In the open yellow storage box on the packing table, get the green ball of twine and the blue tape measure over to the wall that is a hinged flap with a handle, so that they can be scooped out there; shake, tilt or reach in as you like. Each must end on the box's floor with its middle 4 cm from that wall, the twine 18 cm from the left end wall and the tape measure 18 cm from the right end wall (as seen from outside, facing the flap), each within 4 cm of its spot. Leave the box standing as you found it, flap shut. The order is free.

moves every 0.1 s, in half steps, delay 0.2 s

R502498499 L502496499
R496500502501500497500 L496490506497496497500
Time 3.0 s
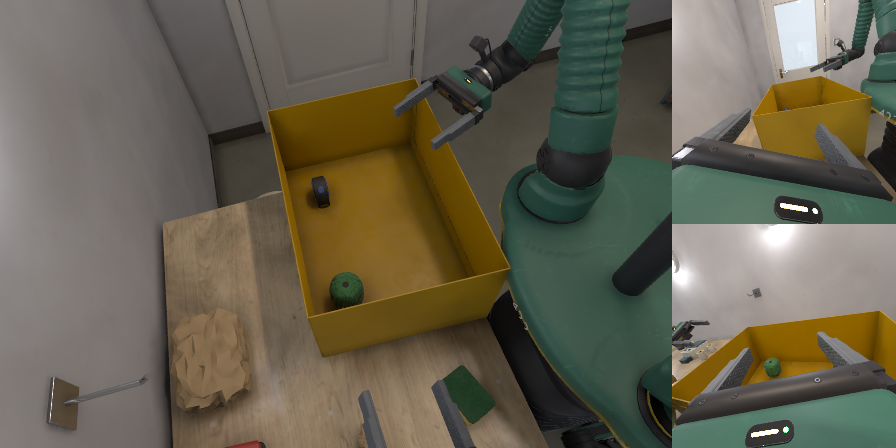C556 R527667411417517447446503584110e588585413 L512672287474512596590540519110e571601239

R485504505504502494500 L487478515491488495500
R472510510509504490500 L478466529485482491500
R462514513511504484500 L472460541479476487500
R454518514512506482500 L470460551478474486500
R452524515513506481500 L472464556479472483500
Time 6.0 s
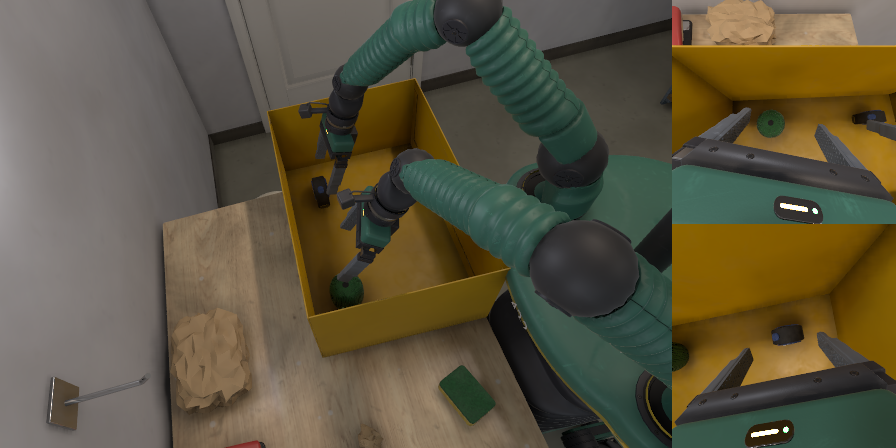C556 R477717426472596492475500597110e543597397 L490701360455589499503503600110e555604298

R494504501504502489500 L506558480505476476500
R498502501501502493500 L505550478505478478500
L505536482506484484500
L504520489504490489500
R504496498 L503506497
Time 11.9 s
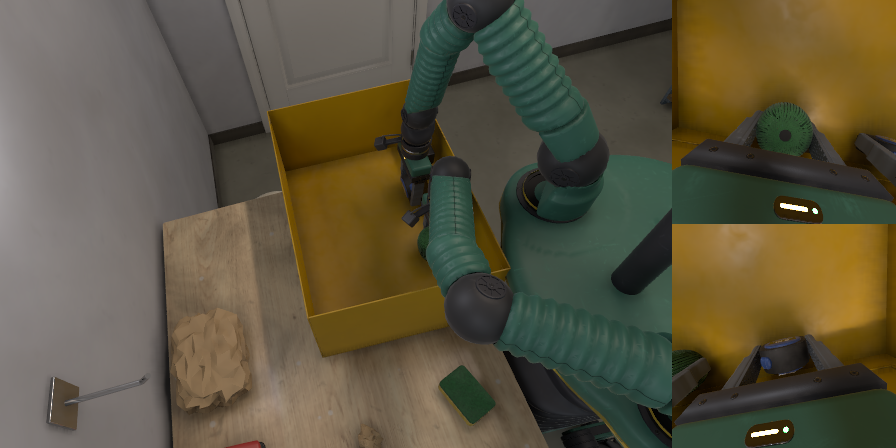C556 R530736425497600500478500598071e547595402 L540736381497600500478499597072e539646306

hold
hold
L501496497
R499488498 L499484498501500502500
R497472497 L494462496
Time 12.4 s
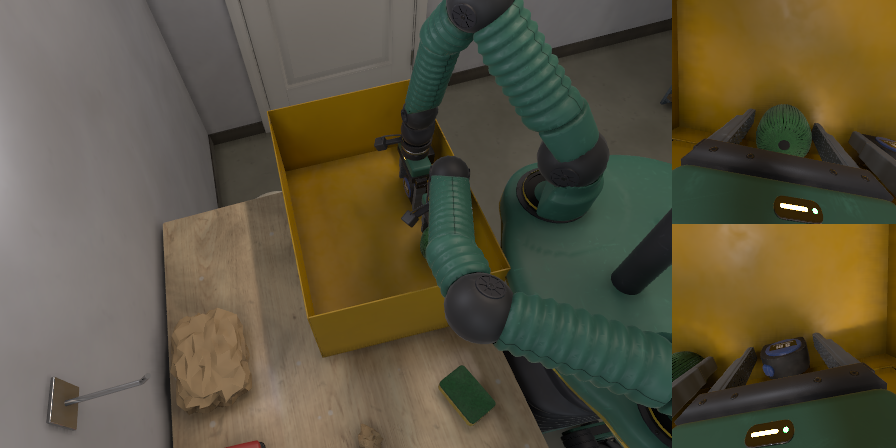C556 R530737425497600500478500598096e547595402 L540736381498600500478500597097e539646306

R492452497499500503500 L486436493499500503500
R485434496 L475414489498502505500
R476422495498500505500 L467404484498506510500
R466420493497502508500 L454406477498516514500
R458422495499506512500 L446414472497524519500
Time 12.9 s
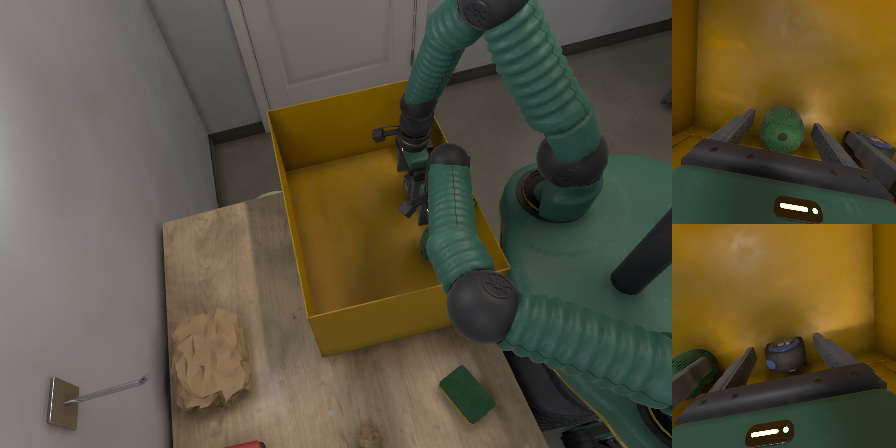C556 R528728424496600499478500598096e551590395 L537724380496600500478499598097e540639303

R449428494498508514500 L445424470496528520500
R441430496497510517500 L449430468496530521503e504466465
R437432497496512521500 L455436468499530522500
R440432498495512524505 L462438469502528523506
R444432503496510526500 L468440468502526525500
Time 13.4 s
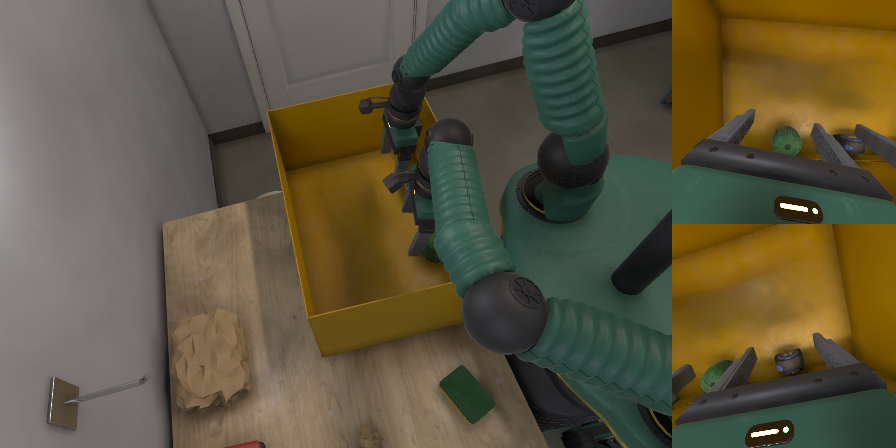C556 R516709423485599498483500599096e562582387 L523703373480598500499500600099e541626295

R450432505497510528507 L474444470504528524504
R455436507498512529500 L475448474504528524500
R458440510498512529503 L477452473506526524500
R461444511500512529500 L481454471508526523500
R463446510500512529500 L481456473508528523500
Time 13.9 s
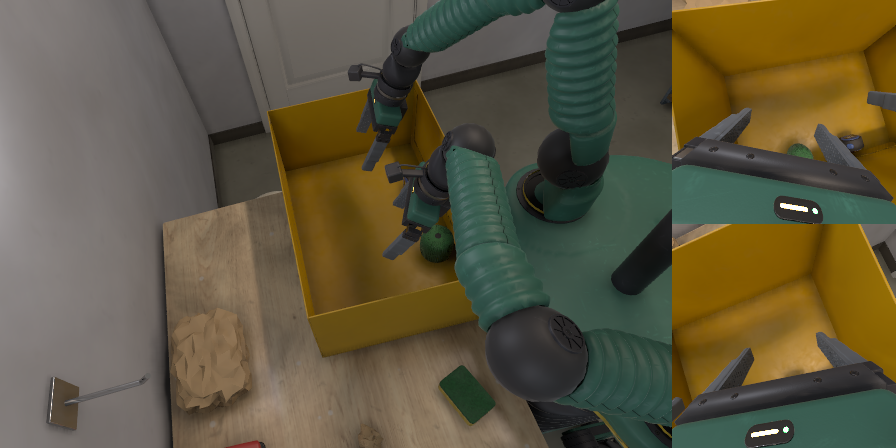C556 R501692424462592498494500600107e572579385 L514688366460591511525500597109e544617280

R465450511500510529500 L483458472510528522500
R468452512501510528500 L486462473512526521500e515504421
R469452514502512530500 L488462473512526523500e517512420
R471454513501512528500 L489464474513526520500
R474460516502510525500 L491466475515526519500
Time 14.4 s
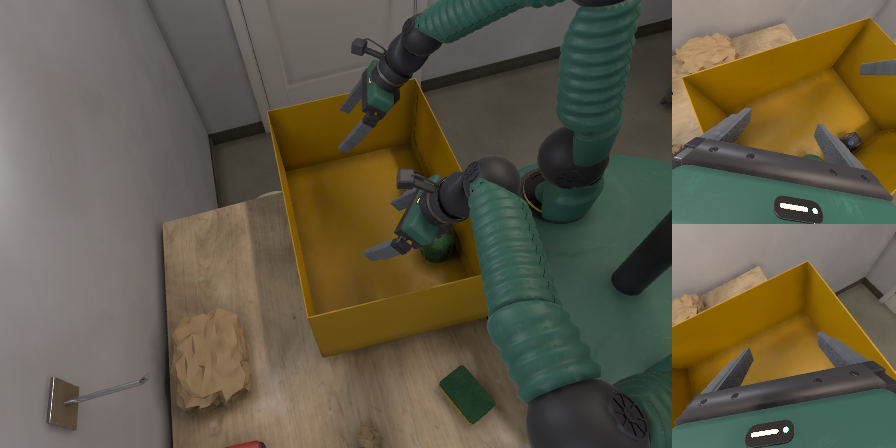C556 R491679428440580502504500600110e578577384 L509677359448580530549500587109e549613261

R478466514503508523500 L493470479514524516500
R484474509503506516500 L494478483510518513500
R492482506500504511500 L498486490506510508500
hold
hold
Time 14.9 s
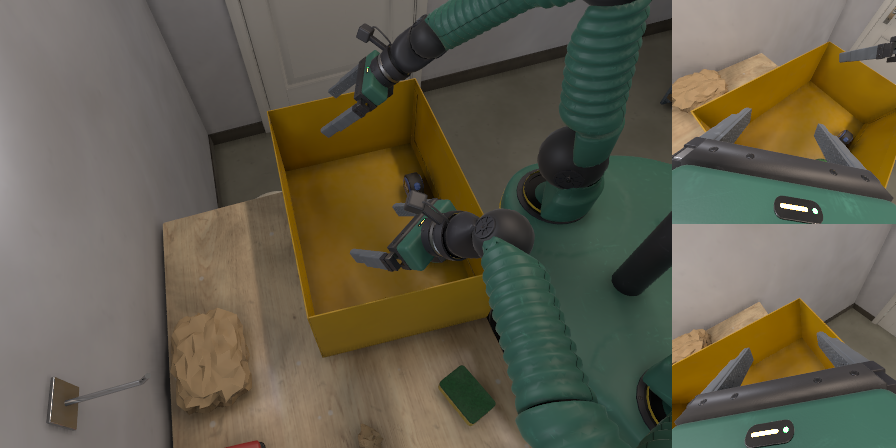C556 R484670431426566509513500599110e581577383 L506670353444566550567500575109e554619242

hold
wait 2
L503496497
L503498497
hold
hold
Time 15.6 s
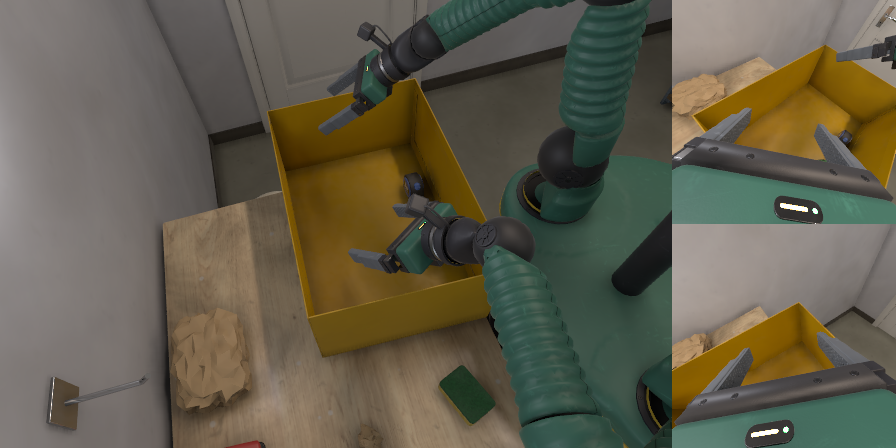C556 R483670432424565510513501599110e581577383 L506669353444565551568500574109e555619240

hold
hold
hold
hold
hold
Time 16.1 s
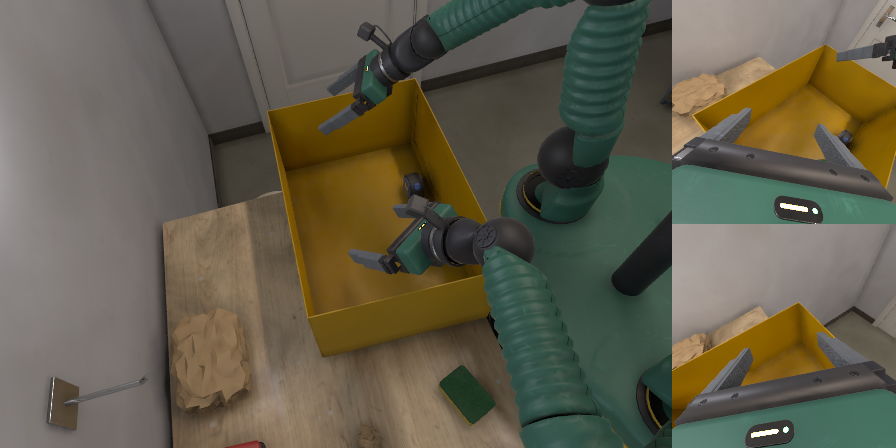C556 R483670432424565510513501599110e581577383 L506669352444565551568500574109e555619240

hold
hold
hold
hold
hold
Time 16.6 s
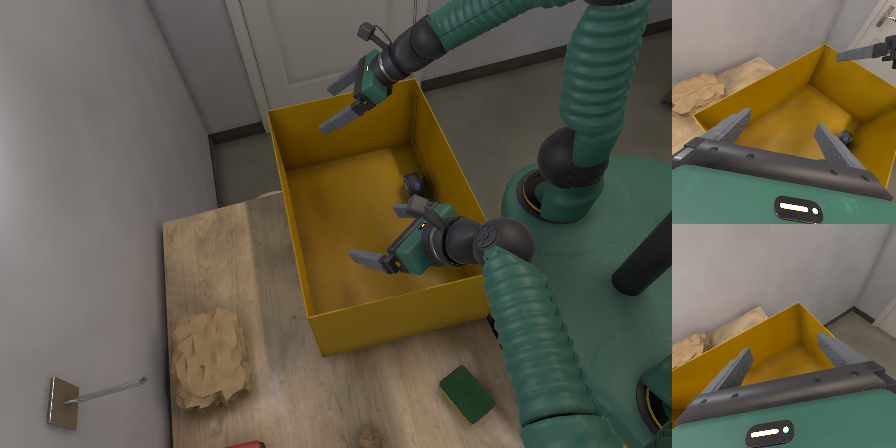C556 R483670432424565510513501599110e581577383 L506669352444565551568500574109e555619240

done
